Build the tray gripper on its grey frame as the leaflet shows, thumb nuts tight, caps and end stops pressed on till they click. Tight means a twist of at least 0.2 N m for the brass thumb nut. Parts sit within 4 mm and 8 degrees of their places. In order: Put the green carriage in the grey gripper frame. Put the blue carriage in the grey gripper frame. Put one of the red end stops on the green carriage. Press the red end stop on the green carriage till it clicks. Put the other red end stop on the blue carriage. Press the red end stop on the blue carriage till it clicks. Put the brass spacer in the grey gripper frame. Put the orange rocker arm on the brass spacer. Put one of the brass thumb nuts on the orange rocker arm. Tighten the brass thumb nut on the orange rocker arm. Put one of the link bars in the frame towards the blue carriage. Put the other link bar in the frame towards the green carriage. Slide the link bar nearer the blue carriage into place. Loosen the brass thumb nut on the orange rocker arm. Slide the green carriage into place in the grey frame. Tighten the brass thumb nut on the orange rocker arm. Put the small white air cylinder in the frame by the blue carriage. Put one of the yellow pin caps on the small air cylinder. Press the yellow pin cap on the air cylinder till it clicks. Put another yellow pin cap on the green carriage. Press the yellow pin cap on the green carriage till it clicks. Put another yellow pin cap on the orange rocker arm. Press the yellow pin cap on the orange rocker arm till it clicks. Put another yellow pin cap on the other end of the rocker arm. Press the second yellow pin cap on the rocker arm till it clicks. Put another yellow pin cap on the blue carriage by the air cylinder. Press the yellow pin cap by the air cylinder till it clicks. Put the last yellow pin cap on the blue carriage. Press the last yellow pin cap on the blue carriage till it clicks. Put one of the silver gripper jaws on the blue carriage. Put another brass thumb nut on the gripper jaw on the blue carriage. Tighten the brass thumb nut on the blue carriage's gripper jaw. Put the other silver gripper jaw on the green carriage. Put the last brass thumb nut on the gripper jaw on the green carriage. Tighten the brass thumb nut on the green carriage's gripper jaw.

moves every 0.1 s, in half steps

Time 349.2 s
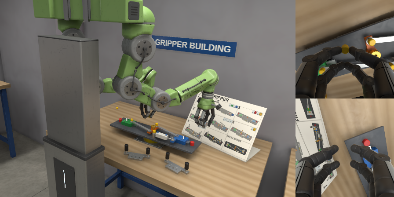C519 R580628544500600500421500439023t519481647i518519647m482519647r482481646e514585509 L503636580500600501555501417011t518514646i518487645m482495647r482506647e430584558

L499502394498546501500
L500500396498544501500
L499500411498538501500
L499500435498528501500
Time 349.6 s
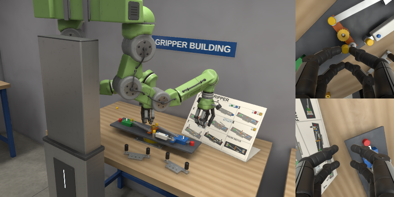C519 R580628544500600500421500439023t519481647i518519647m482519647r482481646e514585509 L503636560500600501528501404011t518514646i518487645m482495647r482506647e427584553

L497500462497518499500
L497500484
hold
hold
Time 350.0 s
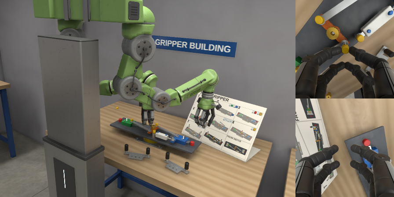C519 R580628544500600500421500439023t519481647i518519647m482519647r482481646e514585509 L503636556500600500523500403011t518514646i518487645m482495647r482506647e427584552

hold
L496512500
L496526500
L496526500
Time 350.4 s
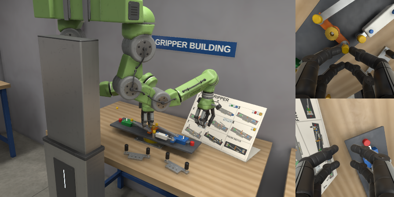C519 R580628544500600500421500439023t519481647i518519647m482519647r482481646e514585509 L503640557500600500523500403011t518514646i518487645m482495647r482506647e427586552

L496520502
L498516501
L497514499
L497506499
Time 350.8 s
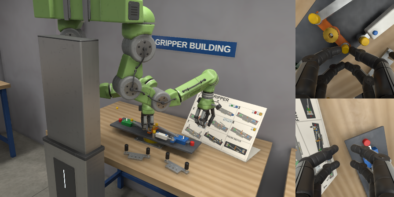C519 R580628544500600500421500439023t519481647i518519647m482519647r482481646e514585509 L503644557500600500523500403011t518514646i518487645m482495647r482506647e426587552

hold
hold
Lt500497499i500504499m500506498r500494498
Lt500499500i500501500m500501500r500499500
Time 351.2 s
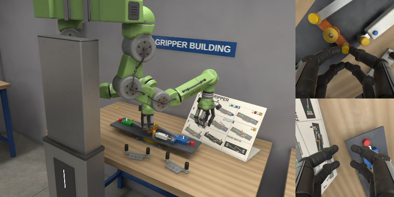C519 R580628544500600500421500439023t519481647i518519647m482519647r482481646e514585509 L503644557500600500523500403012t518514646i518487646m482495647r482507647e426587552

Lt500501500i500499500m500499500r500501500
Lt500502500i500498500m500498500r500502500
Lt500503499i500498499m500498499r500502499
Lt500503500i500497500m500497500r500503500
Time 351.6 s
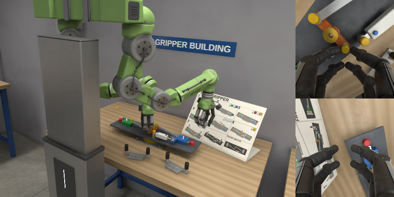C519 R580628544500600500421500439023t519481647i518519647m482519647r482481646e514585509 L503644557500600500523500403017t518517646i518484645m482492647r482509647e426587552

Lt500505500i500495500m500491499r500509499
Lt500502501i500496501m500489500r500510500
Lt500500501i500499501
Lt500499500i500500501
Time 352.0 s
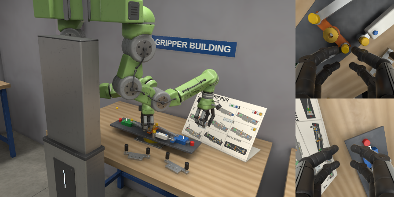C519 R580628544500600500421500439023t519481647i518519647m482519647r482481646e514585509 L503644557500600500523500403023t518520647i518481646m482482647r482518647e426587552

L497494499t500499500
L497484499
L497480503
L496482510
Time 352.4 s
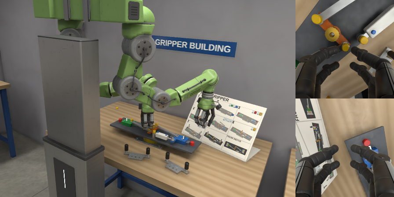C519 R580628544500600500421500439023t519481647i518519647m482519647r482481646e514585509 L503641557500600500523500403022t518519647i518481647m482481647r482519647e426586552

L494488518
L491494521
L493504518
L495512509
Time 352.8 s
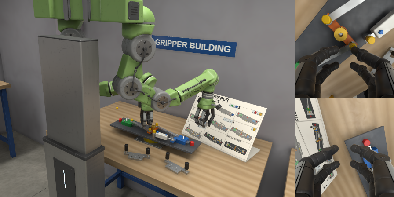C519 R580628544500600500421500439023t519481647i518519647m482519647r482481646e514585509 L502641561500600500523500403022t518519647i518481647m482481647r482519647e426586553

L496514502
L498514501
L497516499
Lt500502501
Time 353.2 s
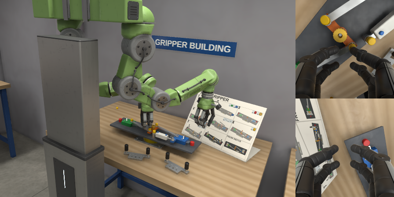C519 R579628544500600500421500439023t519481647i518519647m482519647r482481646e514585509 L502641561501600499522499403020t518517645i518481647m482481647r482519647e426587553

L497514497t501503502
Lt501504502
L497512497t501505503
L496512495t501507503
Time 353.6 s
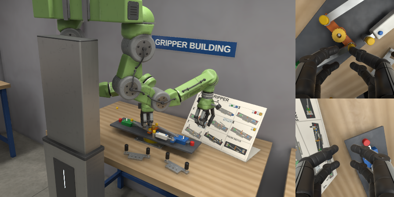C519 R579628544500600500421500439023t519481647i518519647m482519647r482481646e514585509 L503641560501600499522499403018t518515645i518481647m482481647r482519647e426587552

L497506497
L497492499t501509504
L498486496t501510504
L500488489t500505502
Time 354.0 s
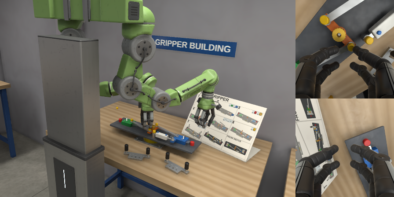C519 R580628544500600500421500439023t519481647i518519647m482519647r482481646e514585509 L503640560500600500523500403026t519523649i518481647m482481647r482519647e426586552

L499498483t500498499
L499506481t499496498
L498514486
L500522494t500498499
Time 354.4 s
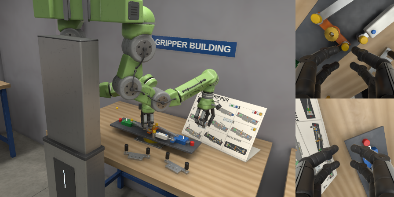C519 R580628544500600500421500439023t519481647i518519647m482519647r482481646e514585509 L503642556500600500523500403023t518520647i518481647m482481647r482519647e426587552

L499522498
Lt500499500
hold
hold
Le503488501
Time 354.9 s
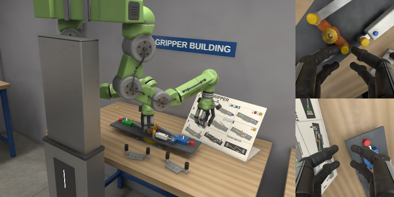C519 R580628544500600500421500439023t519481647i518519647m482519647r482481646e514585509 L503644557500600500523500403022t518519647i518481647m482481647r482519647e426588552

hold
hold
hold
Lt500494500i500505500m500506500r500494500
hold
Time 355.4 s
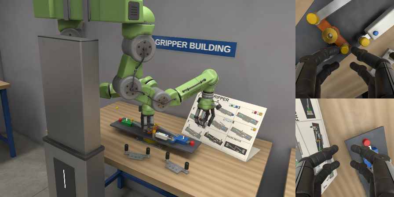C519 R580628544500600500421500439023t519481647i518519647m482519647r482481646e514585509 L503644557500600500523500403020t518518647i518482647m482482647r482518647e426587552

Lt500494500i500505500m500506500r500494500
Lt500494500i500506500m500506500r500494500
Lt500499500i500501500m500506500r500494500
Lt500500499m500506499r500494499
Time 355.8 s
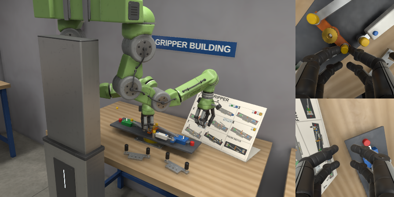C519 R580628544500600500421500439023t519481647i518519647m482519647r482481646e514585509 L503644556500600500523500403013t518513648i518485648m482490647r482511647e426587552

Lm500506500r500494500
Lt500494498i500507498m500504498r500496498
Lt500489496i500514495m500510495r500491495
Lt500485494i500520491m500516491r500485491
Lt500485494i500521491m500516491r500484492
L498494501
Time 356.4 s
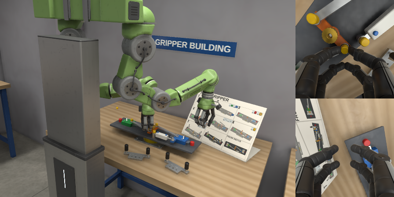C519 R580628544500600500421500439023t519481647i518519647m482519647r482481646e514585509 L503644557500600500523500403010t518512647i518486647m482495645r482506645e426587552

L498492501i500520491
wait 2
Lt500492497i500510496m500508496r500492496
Lt500500499i500501500m500501500r500499500
Lt500501500i500499500m500499500r500501500
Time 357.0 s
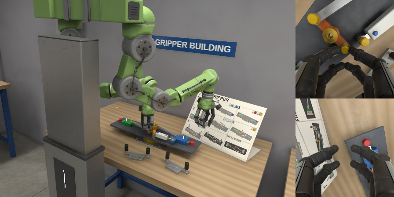C519 R580628544500600500421500439023t519481647i518519647m482519647r482481646e514585509 L503644557500600500523500403013t518514647i518485648m482494646r482507646e426587552

Lt500501500i500499500m500499500r500502500
Lt500502500i500498500m500498500r500502500
Lt500502500i500497500m500498500r500502500
Lt500506499i500494499m500490500r500509500
Lt500504499i500496499m500490500r500510500
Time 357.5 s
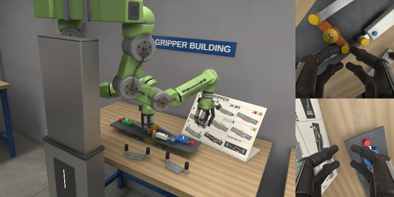C519 R580628544500600500421500439023t519481647i518519647m482519647r482481646e514585509 L503643557500600500523500403022t518519647i518481647m482488646r482512646e426587552

Lt500502499i500499499
Lm500495501r500505501
hold
hold
L493476505t500503500i500497500m500496500r500503500
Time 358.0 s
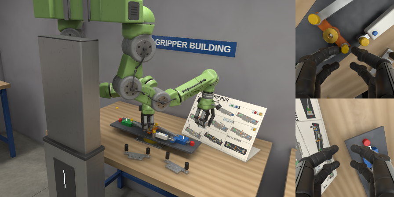C519 R580628544500600500421500439023t519481647i518519647m482519647r482481646e514585509 L503643557500600500523500403023t518519646i518481646m482481647r482519647e426587552

L488454514500496500500r500503500
L477454542500486500500
L463468572500478500500
L453484589501474502500
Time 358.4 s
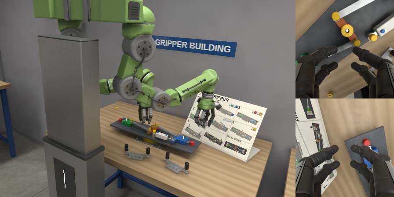C519 R580628544500600500421500439023t519481647i518519647m482519647r482481646e514585509 L499635566501600500531500405029t518522646i518478647m482478647r482522647e423584553

L451494595501474502500
L452500596501474502500
L452500596503472501500
L450500597503472501500
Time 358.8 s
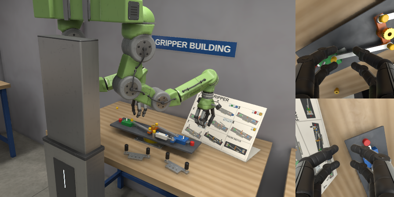C519 R580628544500600500421500439023t519481647i518519647m482519647r482481646e514585509 L489634586500600500550499413029t518522646i518478647m482478647r482522647e419583556

L450500597503472501500
L452500596501472502500
L452500596501474502500
L450500597503474501500
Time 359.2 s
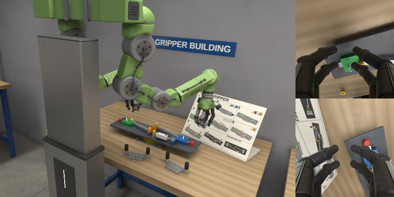C519 R580628544500600500421500439023t519481647i518519647m482519647r482481646e514585509 L479634607500600499566499425029t518522646i518478647m482478647r482522647e419583560

L450500597503472501500
L452500596503472501500
L452498596502472499500
L450498597502472499500
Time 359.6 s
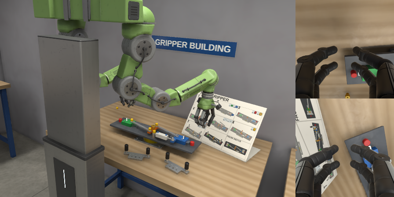C519 R580628544500600500421500439023t519481647i518519647m482519647r482481646e514585509 L469634628500600499580499440029t518522646i518478647m482478647r482522647e421582568

L452498596503474501500
L452500596503474501500
L452500596503472501500
L452498596503472501500
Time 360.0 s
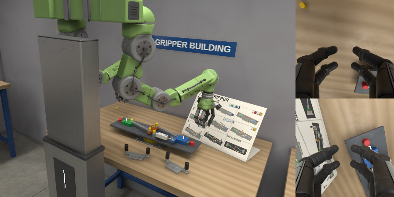C519 R580628544500600500421500439023t519481647i518519647m482519647r482481646e514585509 L459634649500600499591500458029t518522646i518478647m482478647r482522647e423580581

L452498596502474499500
L451500595502474499500
L453506594503472501500
L457526588503472501500
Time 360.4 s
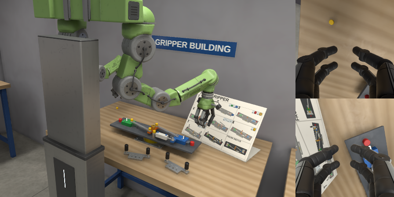C519 R580628544500600500421500439023t519481647i518519647m482519647r482481646e513585509 L449635670500600499597500477029t518522646i518478647m482478647r482522647e423576597

L463548576502474499500
L473570550504476498500
L485580526504480500500
L495570509504488500500
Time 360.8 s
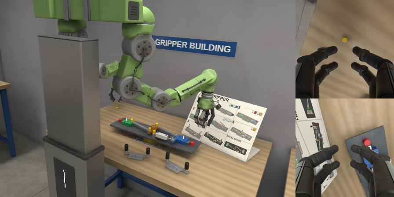C519 R580628544500600500421500439023t519481647i518519647m482519647r482481646e513585509 L443649682500600499600500494029t518522646i518478647m482478647r482522647e423576608

L500548500
L500526496
hold
hold
